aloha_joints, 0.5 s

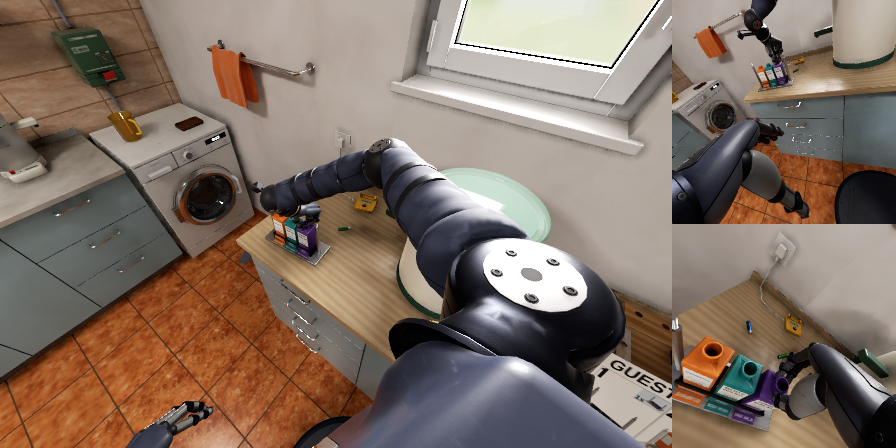R joints 77 38 -111 69 57 -80 128, 599 -388 147, 1 -1 -100, 12 -99 1, 17, tips 15 31 124, 24 63 125, 6 62 126, -10 43 56, -22 42 51. L joints -21 14 0 126 53 -80 -33, 302 121 147, -18 -29 -94, -66 74 -10, 96, tips 15 12 123, 21 -106 124, 4 -106 125, -13 -107 122, -28 -104 102. Torso joints 925. Base. Head -44 47. Camera 108 -55 776, 49 -47 -73, -69 -72 0
[-0.363, 0.245, -0.005, 2.197, 0.927, -1.390, -0.569, 1.00, 0.015, 0.012, 0.123, 0.021, -0.106, 0.124, 0.004, -0.106, 0.125, -0.013, -0.107, 0.122, -0.028, -0.104, 0.102, 1.348, 0.657, -1.939, 1.198, 0.988, -1.392, 2.236, 0.17, 0.015, 0.031, 0.124, 0.024, 0.063, 0.125, 0.006, 0.062, 0.126, -0.010, 0.043, 0.056, -0.022, 0.042, 0.051, 0.925, 0.000, 0.000, 0.000, -0.766, 0.821]

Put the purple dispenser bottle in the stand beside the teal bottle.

[-0.362, 0.245, -0.005, 2.197, 0.928, -1.390, -0.569, 1.00, 0.015, 0.012, 0.123, 0.021, -0.106, 0.124, 0.004, -0.106, 0.125, -0.013, -0.107, 0.122, -0.028, -0.104, 0.102, 1.339, 0.651, -1.937, 1.186, 0.984, -1.384, 2.236, 0.25, 0.015, 0.027, 0.124, 0.023, 0.067, 0.125, 0.006, 0.066, 0.125, -0.011, 0.042, 0.056, -0.022, 0.042, 0.051, 0.925, 0.000, 0.000, 0.000, -0.766, 0.821]
